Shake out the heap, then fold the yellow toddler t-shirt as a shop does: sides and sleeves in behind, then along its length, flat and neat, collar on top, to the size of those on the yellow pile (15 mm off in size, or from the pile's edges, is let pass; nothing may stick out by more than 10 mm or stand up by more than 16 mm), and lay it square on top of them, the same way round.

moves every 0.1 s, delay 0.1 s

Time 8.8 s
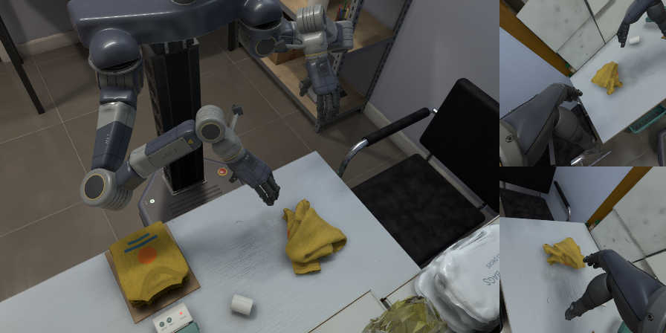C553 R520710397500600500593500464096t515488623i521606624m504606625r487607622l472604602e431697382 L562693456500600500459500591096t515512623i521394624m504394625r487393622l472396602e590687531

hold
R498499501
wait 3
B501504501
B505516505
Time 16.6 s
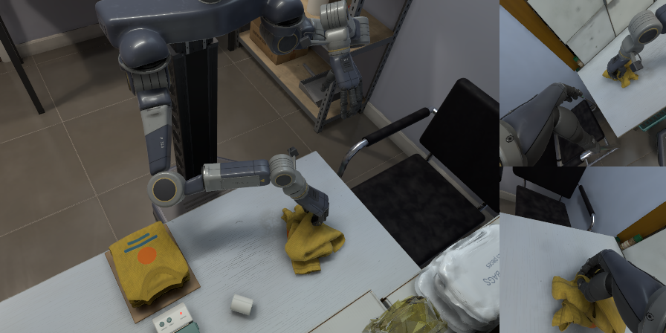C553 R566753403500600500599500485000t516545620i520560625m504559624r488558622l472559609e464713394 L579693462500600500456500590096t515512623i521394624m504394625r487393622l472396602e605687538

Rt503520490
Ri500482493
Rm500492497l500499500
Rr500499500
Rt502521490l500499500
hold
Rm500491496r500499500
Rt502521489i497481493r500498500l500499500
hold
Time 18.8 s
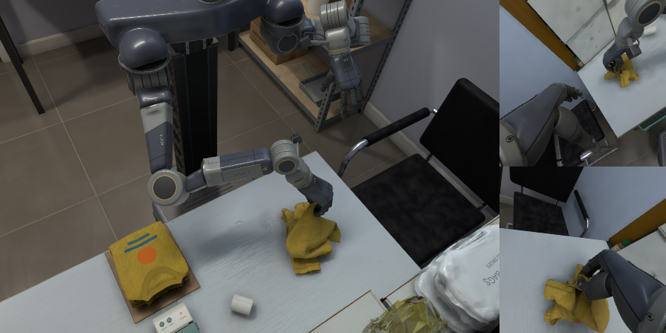C553 R566737402500600500598500483000t515546621i518561626m504559625r488553622l472555609e466706391 L579693462500600500456500590096t515512623i521394624m504394625r487393622l472396602e605687538

R495473498500505498500
R493472497499507498500e498487493
R491472496498508498500
R489472495499508498500
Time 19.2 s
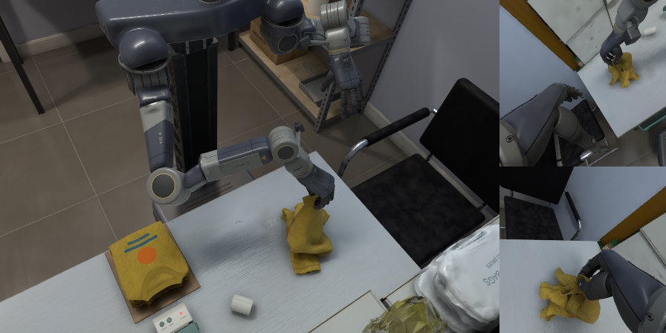C553 R564725401502600499597498475000t515546621i518561626m504559625r488553622l472555609e466701388 L579693462500600500456500590096t515512623i521394624m504394625r487393622l472396602e605687538

R487472494499508497500
R485473493499508497500
R483473492499508498500
R482474491499507498500
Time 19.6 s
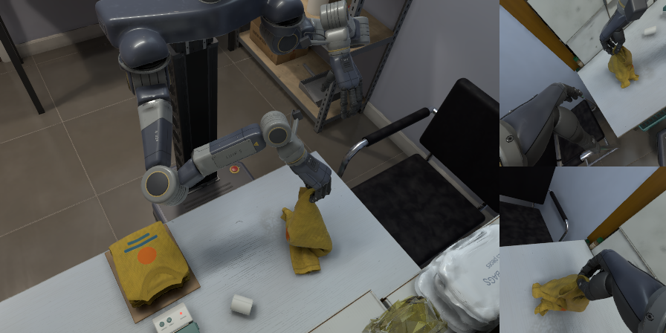C553 R559713398506600497593493463000t515546621i518561626m504559625r488553622l472555609e464697386 L579693462500600500456500590096t515512623i521394624m504394625r487393622l472396602e605687539

R481475491498507497500e489489494
R480477491498507498500
R480478490499507498500
R480479490500507498500
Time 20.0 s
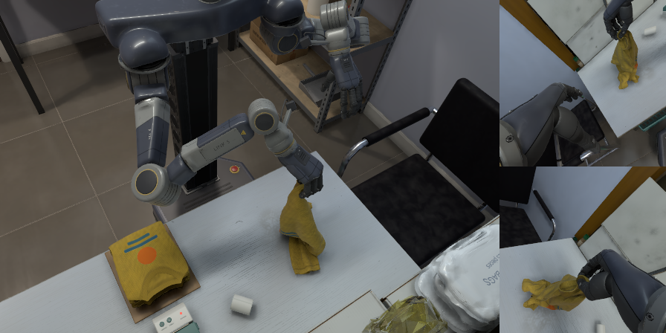C553 R551702394509599494588489453000t515546621i518561626m504559625r488553622l472555609e460693384 L579693462500600500456500590096t515512623i521394624m504394625r487393622l472396602e605687539

R480481490499506498500
R481483491499506498500
R481484491499506499500
R483486491499505499500
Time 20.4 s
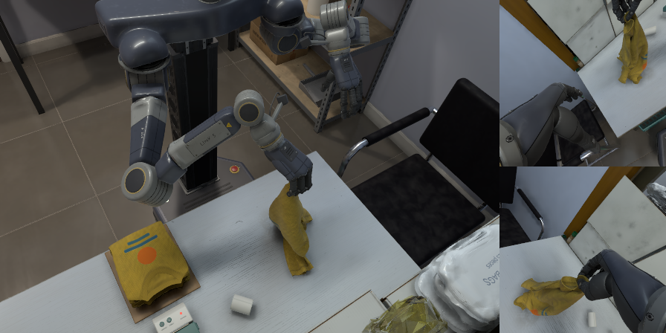C553 R543694389512599492582485445000t515546621i518561626m504559625r488553622l472555609e455690382 L579693462500600500456500590096t515512623i521394624m504394625r487393622l472396602e605687538

R484488492499504499500e489495498
R486490494499503499500e489495498
R490493496500503499500
R495496498
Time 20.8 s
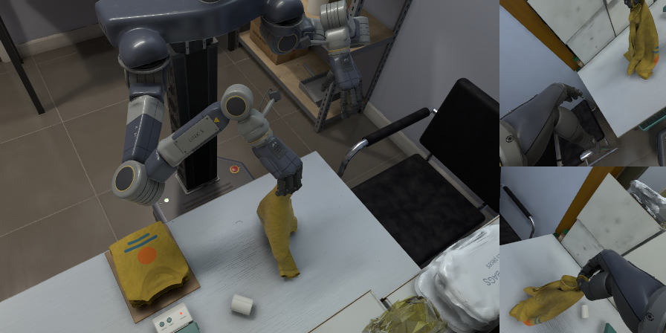C553 R537689385513599489578483440000t515546621i518561626m504559625r488553622l472555609e450688381 L579693462500600500456500590096t515512623i521394624m504394625r487393622l472396602e605687539

hold
hold
hold
hold
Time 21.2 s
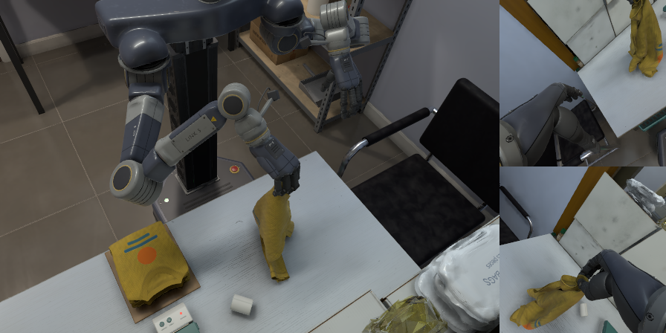C553 R536688385513599490577483438000t515546621i518561626m504559625r488553622l472555609e450688381 L579693462500600500456500590096t515512623i521394624m504394625r487393622l472396602e605687538

hold
hold
hold
hold
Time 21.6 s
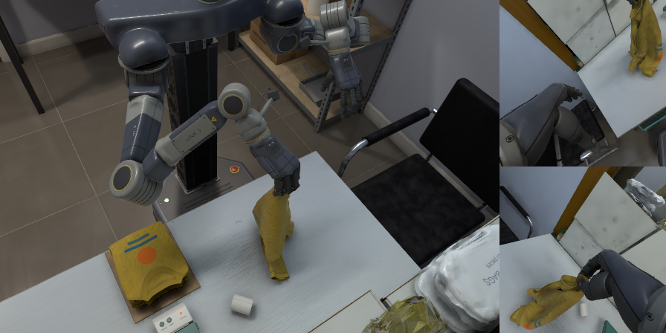C553 R536688385513599490577483438000t515546621i518561626m504559625r488553622l472555609e450687381 L579693462500600500456500590096t515512623i521394624m504394625r487393622l472396602e605687538

hold
hold
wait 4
L501503492499499502500t500499500r500501500l500501500e500496501
L503506482498497503500r500503500l500502501e502492501
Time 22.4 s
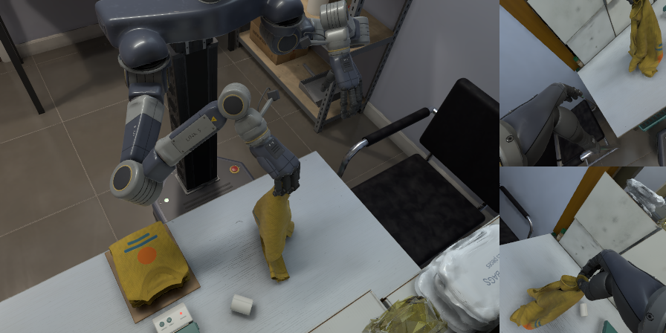C553 R536688385513599490577483438000t515546621i518561626m504559625r488553622l472555609e450688381 L579693462500600500456500590096t515512623i521394624m504394625r487393622l472396602e605687538

L504508477497496504500t500493502i500505501m500504500r500502500e503497494
L504509474496496505500t500497501i500504501r500503500l500501501e504505487
L505510471496496506500l500502501
L505511469496495506500t500499500i500501500m500503500r500503500l500501501
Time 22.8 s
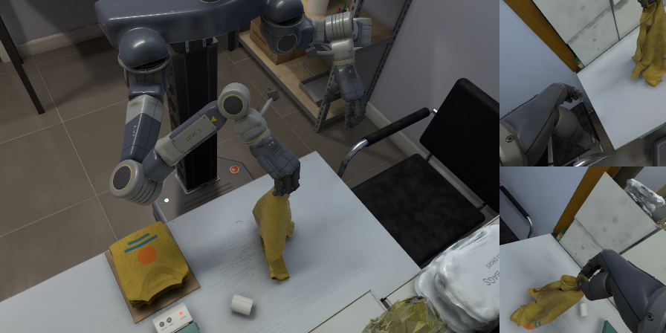C553 R536688385513599490577483438000t515546621i518561626m504559625r488553622l472555609e450688381 L581697452493600495452501587095t515507624i521398625m504397625r488396622l472397603e606686536

L503511468496494506500t500496501i500503501m500501500l500502501
L502511469495494506500t500497500i500503500m500503500r500503500l500499500
L500511470494494507500t500495501i500503500m500501500r500503500l500503501
L498511473494494508500t500488502i500506501m500504500r500505500l500504502e499513485
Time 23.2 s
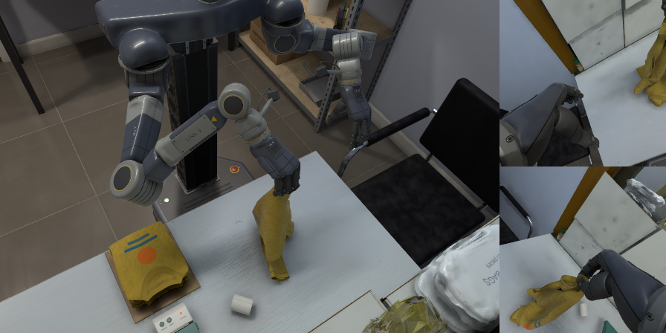C553 R536688385513599490577483438000t515546621i518561626m504559625r488553622l472555609e450687381 L583702437484598489445501583089t515505625i521401626m504399625r488399622l472399604e608691527

L494510479494493508500t499500500i501500500m500501500
L491509485494492508500t500493501i500504501m500503501r500504500l500502501
L487507489493491507500t500505498i500500499m500503500r500503500
L484506491492490506500t500498498i500502499m500505500r500505500l500504501
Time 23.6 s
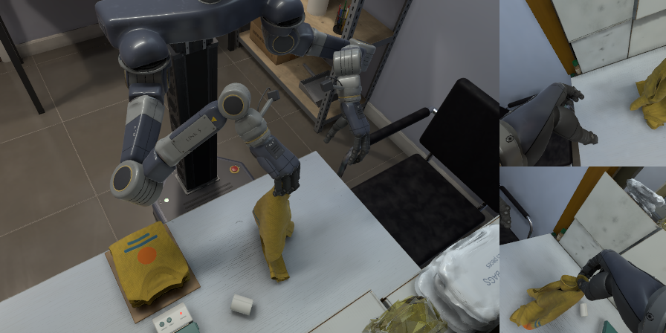C553 R536688385513599490577483438000t515546621i518561626m504559625r488553622l472555609e450688381 L580707427473594478436500577080t515499626i521404626m504402625r488405622l472405607e607697521

L481505492492489505500t500503498i500501499l500503501
L479505492492489505500t500498500i500504500m500505500r500505500l500504501
L478505492491489506500t500495500i500505500m500505500r500504500l500503501
L478504492491489506500i500505500m500505500r500505500l500505501e493515485
